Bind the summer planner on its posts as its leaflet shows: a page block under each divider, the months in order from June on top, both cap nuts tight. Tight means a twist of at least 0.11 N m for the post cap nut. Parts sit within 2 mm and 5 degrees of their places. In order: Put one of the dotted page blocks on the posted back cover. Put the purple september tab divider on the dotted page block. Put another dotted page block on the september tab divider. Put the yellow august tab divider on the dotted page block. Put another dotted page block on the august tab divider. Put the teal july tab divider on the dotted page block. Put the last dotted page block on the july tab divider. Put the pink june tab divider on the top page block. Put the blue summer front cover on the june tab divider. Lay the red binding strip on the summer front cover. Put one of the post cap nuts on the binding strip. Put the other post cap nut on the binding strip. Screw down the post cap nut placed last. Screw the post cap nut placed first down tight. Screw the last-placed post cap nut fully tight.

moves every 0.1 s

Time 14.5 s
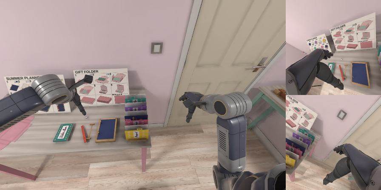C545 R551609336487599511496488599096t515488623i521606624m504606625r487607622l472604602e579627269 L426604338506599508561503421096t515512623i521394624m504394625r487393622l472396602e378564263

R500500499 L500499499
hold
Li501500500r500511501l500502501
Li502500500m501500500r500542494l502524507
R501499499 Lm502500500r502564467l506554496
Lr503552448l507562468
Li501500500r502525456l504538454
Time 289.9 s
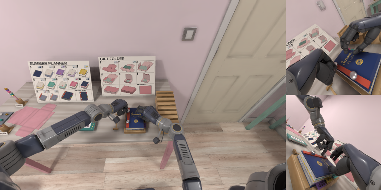C545 R496646355441564550451423541024t515528624i524566626m506566625r490540566l479539560e548635246 L474648363526594523450533420000t521456580i518457623m507456574r490460566l477462559e394595275

L497500508
L498500508
L501500507
Rt500489501 L504500505
L506500504i498494502e504497507
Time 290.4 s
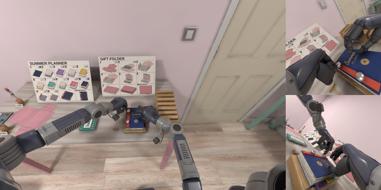C545 R496646355441564550451423541024t515527624i524566626m506566625r490540566l479539560e548635246 L473648366525594523450533420000t521456580i517453624m507456574r490460566l477462559e395593278

L507500502i498494502
Rt500489502 L509499500i499496502
L510499498
L508500497
Rt500489502 L508500495
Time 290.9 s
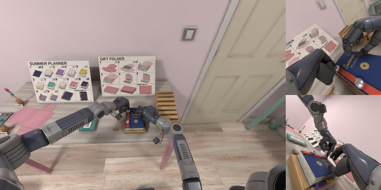C545 R496646355441564550451423541024t515528624i524566626m506566625r490540566l479539560e548635246 L477648366525594523450533420000t521456580i516447626m507456574r490460566l477462559e397594279

L508500493
L506500492i500502499
L504500492i500503499
L502500493i500504499
L499500493i500503499
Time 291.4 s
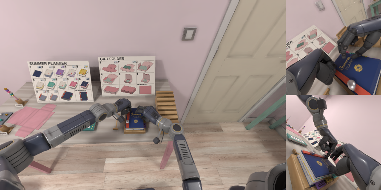C545 R496646355441564550451423541023t516528624i524566626m506566625r490540566l479539560e548635246 L480648363525594523450533420000t521456580i517449625m507456574r490460566l477462559e397598277

L497500494i500504499
Rt499489501 L496500495
L494500497i500504499
L492500499i501505498
L490499501i501505498
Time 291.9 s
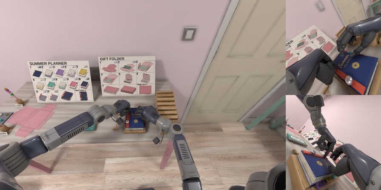C545 R496646355441564550451423541023t515528624i524566626m506566625r490540566l479539560e548635246 L478648361526594523450533420000t521456580i517451625m507456574r490460566l477462559e396598275

L488499503
Rt499488502 L488500505i500501499
L491500507i499497501
L494500507i499496501
L497499507
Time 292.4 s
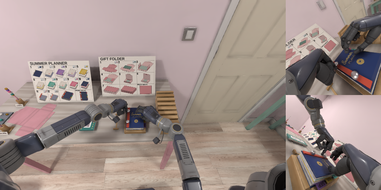C545 R496646355441564550451423541024t515527624i524566626m506566625r490540566l479539560e548635246 L474648363526594523450533420000t521457581i518458623m507456574r490460566l477462559e394594276

L498499508i499495502
L501500507i498494502
L504500505
Rt500489501 L506499504i499496501
L507499503
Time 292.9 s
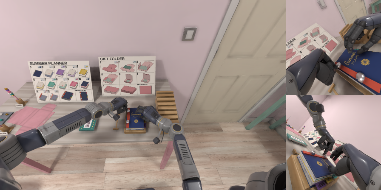C545 R496646355441564550451423541024t515528624i524566626m506566625r490540566l479539560e548635246 L474648366525594523450533420000t521456580i518456623m507456574r490460566l477462559e395592279

L509499501
L511499498i499496502
L512499495i499495502
L513499493i499495502
L511500492i499498500e503504500
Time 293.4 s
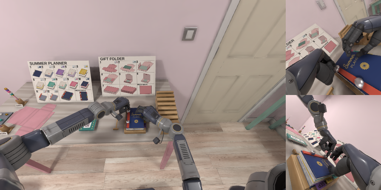C545 R496646355441564550451423541024t515528624i524566626m506566625r490540566l479539560e549635245 L477648366525594523450533420000t521456580i516447626m507456574r490460566l477462559e397595278

L508500492e501503499
Rt500489502 L505500492i500502500e501505497
L503500492i500503499
L500500492i500504499
L498500493i500503499
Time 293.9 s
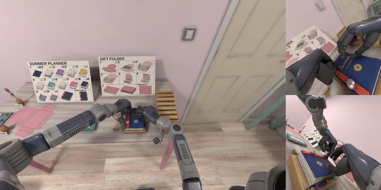C545 R496646355441564550451423541023t515528624i524566626m506566625r490540566l479539560e548635246 L479648362525594523450533420000t521456580i516447626m507456574r490460566l477462559e397598277

L496500495i500503499
L494500497i501505498
L492500499i501506498
Rt499488502 L493500500
Li500503499
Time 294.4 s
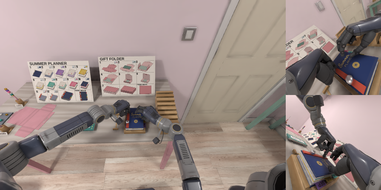C545 R495646355441563550451423541023t516528624i524566626m506566625r490540566l479539560e548635246 L478648361526594523450533420000t521456580i518455624m507456574r490460566l477462559e395597275

hold
Rt499488501 Li500501500
hold
Rt498488501 L494500502i499499500
Rt498487501 L491500503i499498501
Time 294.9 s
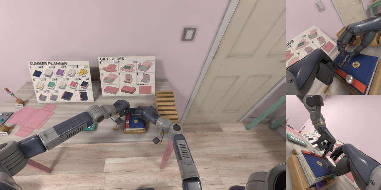C545 R496646355441564550451423541023t515528624i524566626m506566625r490540566l479539560e548635246 L478648361526594522450533420000t521456580i518456623m507456574r490460566l477462559e395597275

L489500505i499498501
L489500507i499495502
L494500507
L496500507
L498500508i498494502
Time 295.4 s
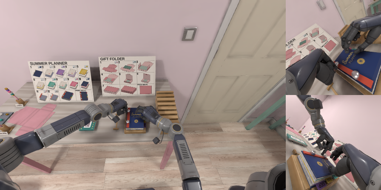C545 R496646355441564550451423541024t514527624i524566626m506566625r490540566l479539560e548635246 L473648364525594523450533420000t521456580i518457623m507456574r490460566l477462559e394593277

Rt500488502 L500500508i498493502
L503499505i498494502
L505499504
L506499502i499495501
L508499501
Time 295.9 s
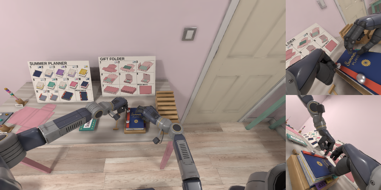C545 R496646355441564550451423541024t515528624i524566626m506566625r490540566l479539560e548635246 L474648366525594523450533420000t521456580i517450625m507456574r490460566l477462559e395591279

L507500500i499499500
Li499498501
hold
Li499499500
Li499499500
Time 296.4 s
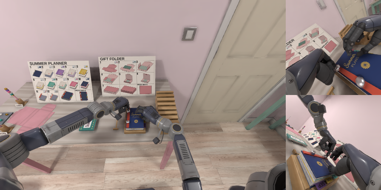C545 R496646355441564550451423541023t515528624i524566626m506566625r490540566l479539560e548635246 L476648367525594523450533420000t521456580i516448626m507456574r490460566l477462559e396592280

L501499502i500503499
L501498506
L500495506i500504499
L501490503i500503499
L501485500i500502500
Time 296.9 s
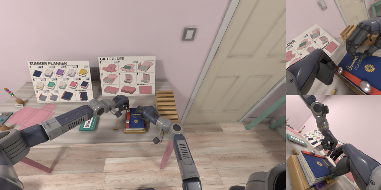C545 R496646355441564550451423541023t515528624i524566626m506566625r490540566l479539560e548635246 L476645369525594523450533420000t521456580i517452625m507456574r490460566l477462559e397590282

L501483499e496488503
L500486500e497489503
Le499495502
hold
Rt499487501
hold
Lt500500503i499495502m500500501
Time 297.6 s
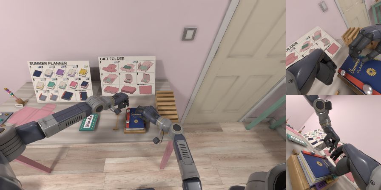C545 R496646355441564550451423541024t515528624i524566626m506566625r490540566l479539560e548635246 L476641369525594523450533420000t521456580i517453624m507456574r490460566l477462559e395587282

Lt499502519i499485504m499499513
Lt497521539i501461504m498484537
Lt495544540i502452500m499460547l501499500
Lt495553523i506462497m501446535
Lt498535506i506479497m502453515
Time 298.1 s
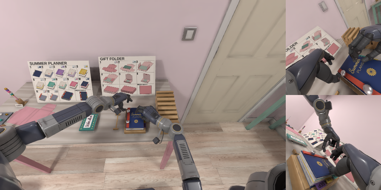C545 R496646355441564550451423541024t515528624i524566626m506566625r490540566l479539560e548635246 L476641369525594523450533420064t516494625i519408628m505421623r490460566l478461559e395587282

Lt499517498i505486496m501475501
Lt500507499m500488500
hold
L501500498t500492501i500501500m500506500
L502500497498494500500t500484501i500509500m500512500
